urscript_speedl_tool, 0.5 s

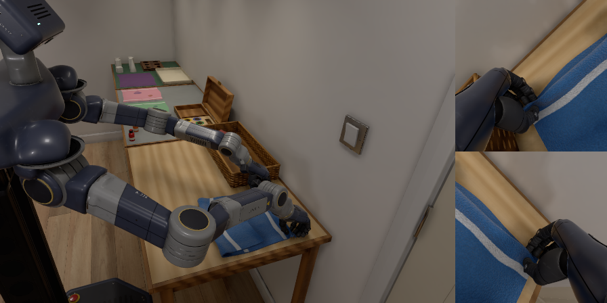R 228 711 719, 0 100 1, 84 -1 54, 9, tips 16 41 120, 21 64 124, 4 66 124, -12 65 122, -27 67 109. L 144 711 928, 1 100 0, -98 1 -21, 7, tips 17 -42 120, 21 -63 124, 5 -66 124, -12 -65 122, -28 -67 110. Base. Camera 1507, 2 50 86, 100 -4 0

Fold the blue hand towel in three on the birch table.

speedl(in_tool([0.000, -0.016, -0.001, 0.00, 0.00, 0.00]), a=5) # right
rq_move(255) # right
set_thumb([0.000, 0.004, -0.002]) # right
set_index([0.001, -0.006, -0.001]) # right
set_middle([0.000, -0.006, 0.000]) # right
set_ring([0.000, -0.004, 0.000]) # right
set_little([0.000, -0.004, 0.000]) # right
speedl(in_tool([0.000, 0.016, 0.000, 0.00, 0.00, 0.00]), a=5) # left
rq_move(255) # left
set_thumb([0.001, -0.007, -0.002]) # left
set_index([0.000, 0.010, -0.002]) # left
set_middle([0.000, 0.008, -0.001]) # left
set_ring([0.000, 0.008, 0.000]) # left
set_little([0.000, 0.010, 0.000]) # left
set_base([0.000, 0.000, 0.000])
